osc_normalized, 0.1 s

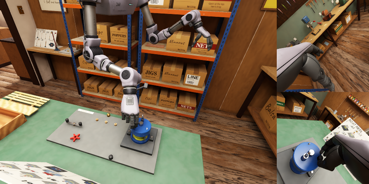R 446 -409 134, 1 -4 -100, 65 -76 4, 22, tips 14 28 124, 22 65 125, 5 65 125, -11 40 64, -27 38 58. L 530 326 354, 0 0 -100, -100 0 0, 96, tips 15 12 123, 26 -105 124, 5 -106 125, -16 -106 122, -40 -102 103. Base. Camera 708 -795 612, -45 71 -55, 83 55 4

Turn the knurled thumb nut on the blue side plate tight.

[0.001, 0.002, -0.007, -0.004, 0.004, 0.270, 0.61, 0.008, 0.024, 0.001, 0.002, -0.009, 0.006, 0.000, -0.012, 0.000, 0.000, 0.000, 0.000, 0.000, 0.000, 0.000, 0.000, 0.000, 0.000, 0.000, 0.000, 0.000, -1.00, 0.000, 0.000, 0.000, 0.000, 0.000, 0.000, 0.000, 0.000, 0.000, 0.000, 0.000, 0.000, 0.000, 0.000, 0.000, 0.000, 0.000, 0.000]
